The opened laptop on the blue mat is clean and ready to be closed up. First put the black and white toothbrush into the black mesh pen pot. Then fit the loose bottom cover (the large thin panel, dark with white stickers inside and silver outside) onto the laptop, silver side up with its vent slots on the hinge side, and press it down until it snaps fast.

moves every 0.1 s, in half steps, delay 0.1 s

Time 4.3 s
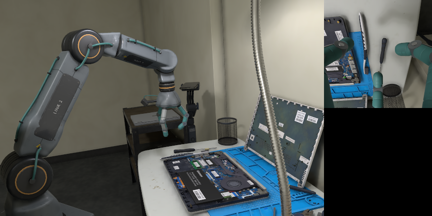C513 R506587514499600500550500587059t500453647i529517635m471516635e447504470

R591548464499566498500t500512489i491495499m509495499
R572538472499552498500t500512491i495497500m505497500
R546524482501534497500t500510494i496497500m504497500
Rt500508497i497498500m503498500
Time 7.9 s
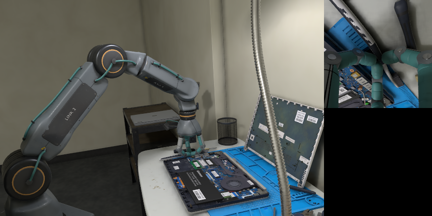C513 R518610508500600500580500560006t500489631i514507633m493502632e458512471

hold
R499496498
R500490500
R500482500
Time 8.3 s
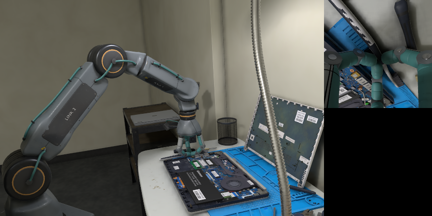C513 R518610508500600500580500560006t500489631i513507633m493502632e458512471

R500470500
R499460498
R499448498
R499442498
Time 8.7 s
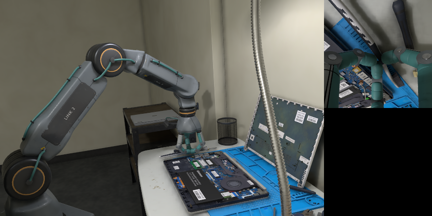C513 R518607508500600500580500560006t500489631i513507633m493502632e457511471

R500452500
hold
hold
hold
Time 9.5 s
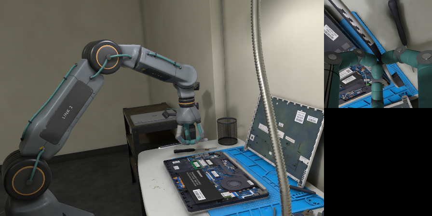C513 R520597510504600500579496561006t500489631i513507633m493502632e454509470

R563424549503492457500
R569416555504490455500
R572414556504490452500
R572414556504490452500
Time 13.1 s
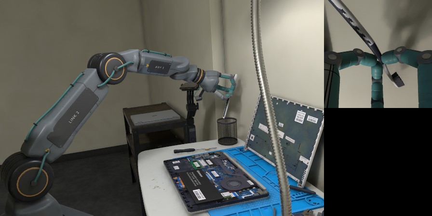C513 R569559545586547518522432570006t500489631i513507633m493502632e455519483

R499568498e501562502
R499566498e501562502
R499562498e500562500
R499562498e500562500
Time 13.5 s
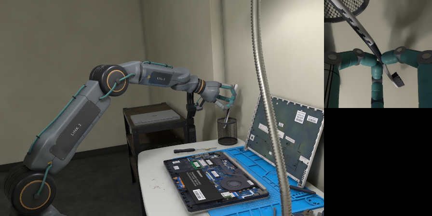C513 R569571545586547518522432570006t500489631i513507633m493502632e455531483

R499556498e500560500
R499544498e500558500
hold
hold
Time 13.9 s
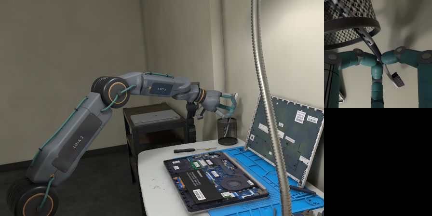C513 R569580545586547518522432570006t500489631i513507633m493502632e455540483

hold
hold
R500500500
hold
hold
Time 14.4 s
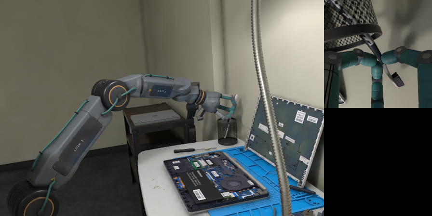C513 R569580545586547518522432570006t500489631i513507633m493502632e455540483

Rt500501499i495498497m503500497
Rt500496500i499500498m497503499
Rt500491501i503503500m491507500
Rt500490502i505504500m489508501
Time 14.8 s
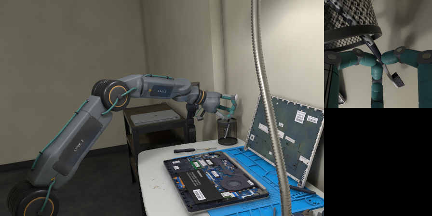C513 R569580545586547518522432570008t500488631i514507632m492503632e455541483

Rt500492501i505504501m490508501
Rt500497501m494504501
Rt500499500i501501500m498501500
hold
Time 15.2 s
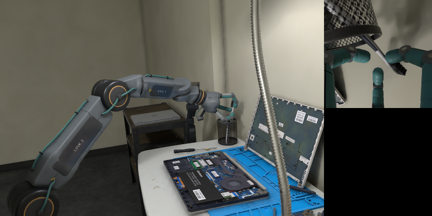C513 R569580545586547518522432570026t500479633i518511633m482511633e455541483

R493490497
R484478494
R475462490
R469452485
R475446469506504501500t500489500i510506501m490506501
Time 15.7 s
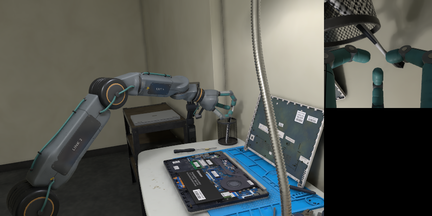C513 R566577544586547518522432570026t500479633i518511632m482510633e453538482

R488442446512506504500t500486505i516509509m484510509
R507440419519510507500t500483509m485509509
R523440396524514508500t500490508
R533438383527516509500
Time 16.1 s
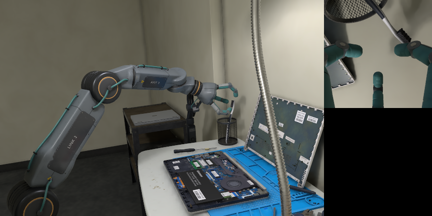C513 R565567533586548518527427563061t500462641i533519641m467519641e449531474

R541438376530516509500t500498502
R542438374532516508500t500498501
R544440373532516508500t500500499
R542446374532516508500t500500499
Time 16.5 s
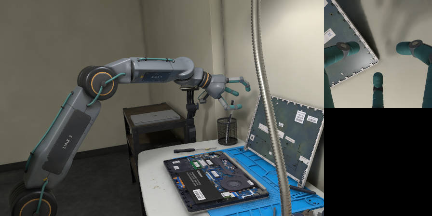C513 R572557514585549519535419548063t500460642i534520641m466520642e449526464

R546458377530516509500
R548472383529516507500
R551488388529516507500
R551498392526516507500
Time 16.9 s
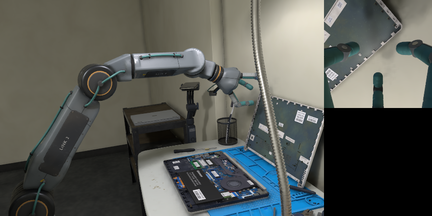C513 R578552497585549519542415533063t500460642i534520641m466520642e451525457

R553502394526514507500
R546502403523514506500
R541504416520512506500
R528502441515508505500
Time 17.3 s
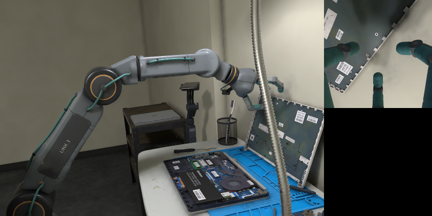C513 R587553479584550519548413516063t500460642i534520641m466520642e458528449

R516500466
hold
hold
hold
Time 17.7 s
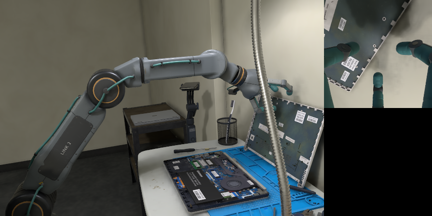C513 R589553475584550520549414512063t500460642i534520641m466520642e459529447

hold
hold
hold
R499498503
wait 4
R511510502502502499500
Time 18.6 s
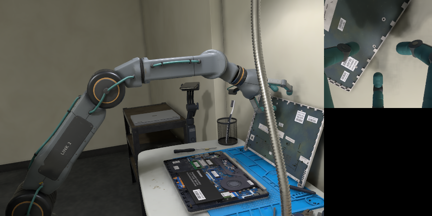C513 R589553475584550520549414512063t500460642i534520641m466520642e459529448

R521520503
R525530505
R519530504
R511532502
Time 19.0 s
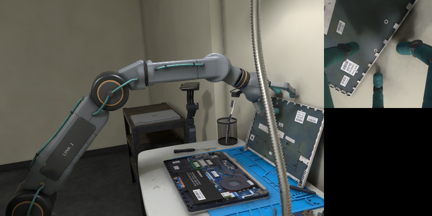C513 R592557476584550519549413511063t500460642i534520641m466520642e462532448

R503530501
R500524500
hold
R500510500
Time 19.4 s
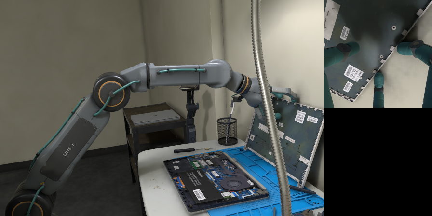C513 R593560476585549519548413510064t500460642i534522641m466522641e463532448

R497506499i501497501m499497501
R492504498i501496501m499495501
R483500497
R474498493i501495500m499494500
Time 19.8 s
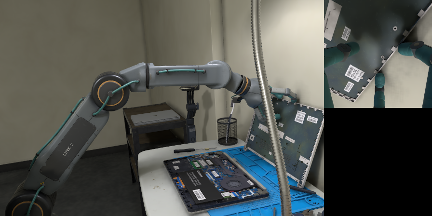C513 R592560476585549519548413510065t500460642i534523642m466524642e462531448

R463494491i501494500m499493500
R449494488i502493500m499493499
R438494486m499492499
R429496482i502493499m498492499
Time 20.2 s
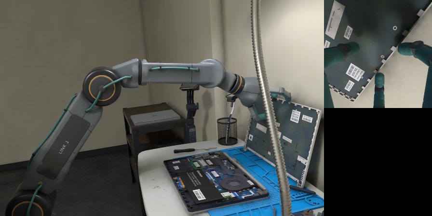C513 R585558474585549520547413510065t500460642i534522642m466523642e455525447

R423500481i502492499m498491499
R420504480
R424508483
R452500488i502493500m498492500
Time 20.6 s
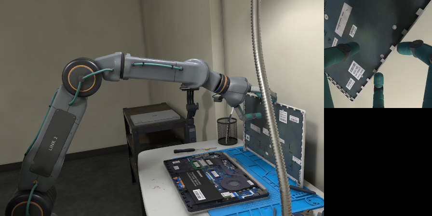C513 R573557471585548520547412510063t500460642i534520641m466521641e443518444

R483492497
R501484502498500508500m498493500
R501482502497500514500t500502498i495496493m504496493
R489492498495500525500t500509494i489497491m510497491
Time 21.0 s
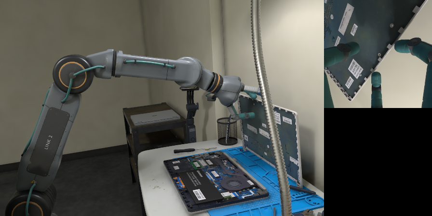C513 R571556471584550519549414511061t500460642i536515641m465515641e441517444

R477504494491500534500t500512491i489499492m511499492
R468520492492498543500i491499496m509499496
R466528491495496547500t500505496m505499499
R466532491501492549500t500500502i496499498m504499498
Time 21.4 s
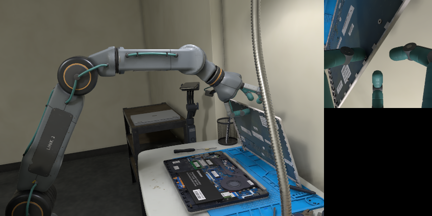C513 R566558470571568518566426514037t500472633i523513633m477513633e444519444

R466532491507488548500t500497503i493497497m507497497
R467530490511486543500t500499501i492496497m508496497
R471526493512486537500t500505497i500500501m499500501
R479516497509490525500t500507496
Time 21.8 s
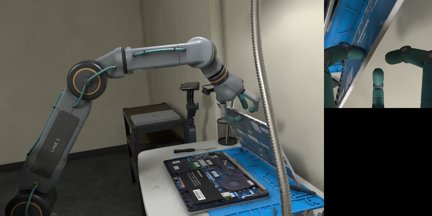C513 R561563469552582525581444516028t500471635i516510630m484510630e451523442

Rt500507497
R496502501t500505498m498501501
Rt500506500i497498501m504498501
hold
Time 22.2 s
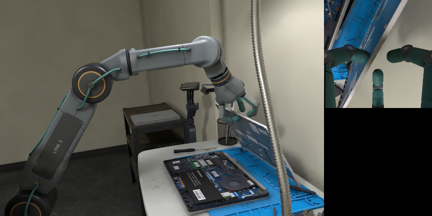C513 R559565469546584528584448517030t500478632i520512632m479512632e453524442

Ri496498500
Rt500503501i495497500m505497500
Rt500503501m505497500
Rt500503500i496497500m505497500
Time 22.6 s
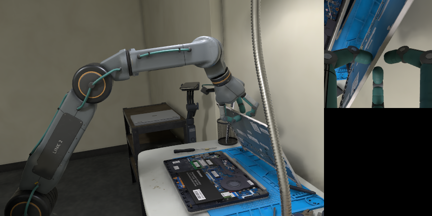C513 R559565469546584528584448517017t500483633i515509633m485508633e453524442

Rt500504500i495497500m505497500
Rt500505500m505497500
Ri495497500m505497500
Rt500505500i495497500m505497500
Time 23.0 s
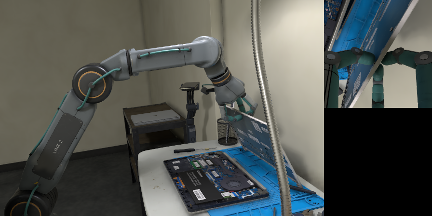C513 R559565469546584528584448517006t500488633i510506633m491505633e453524442

Rt500505499i495497499m505497499
Rt500500499i495497499
Rt500507494i491495492m510494491
Rt500514489i483490483m518489482
Rt500520484i478487474m523487473
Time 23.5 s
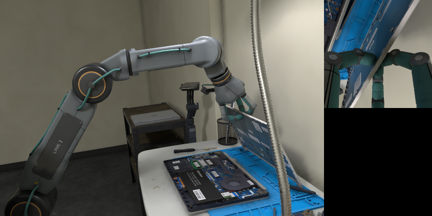C513 R559565469546584528584448517000t500490632i506503632m494503632e453524442

R498490501i478488476m523487475
R497482499i478487476
R497468499
R496458498
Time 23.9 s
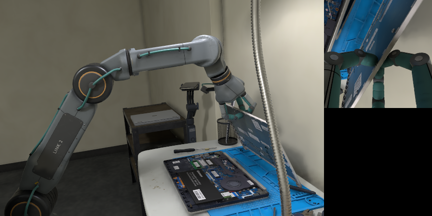C513 R559563469546584528584448517000t500491632i505504632m495504632e453524442

R492450498
R489450498
R492462498
R494478499
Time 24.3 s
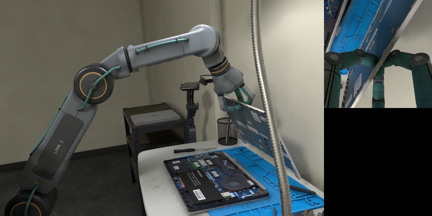C513 R558556468546584528584448517000t500491632i505504632m495504632e454524442

hold
hold
hold
R472502494502500492500
R444510487505500482500
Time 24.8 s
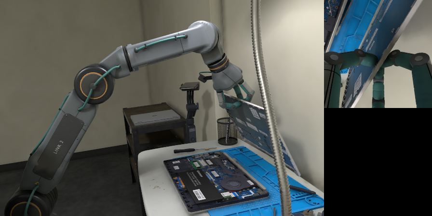C513 R558555468546584528584448517000t500491632i505504632m495504632e453524442

R412514479507500474500
R395520475508502468500
R390526474507502467500
R393532475505502468500
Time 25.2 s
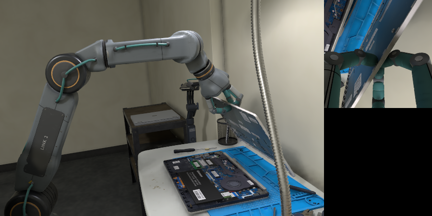C513 R546557465557576531576437515000t500491632i505504632m495504632e428512438

R400538475505502471500
R408540476505502475500
R416542478505502475500
R423540481505502478500
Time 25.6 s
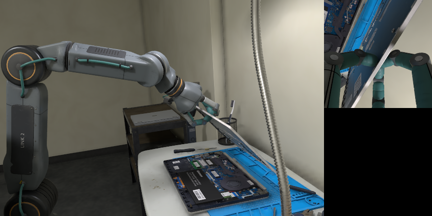C513 R530562462569564533565425512000t500491632i505504632m495504632e408507436

R434536483504502481500
R447530485503502486500
R466518489502502492500
R484510494
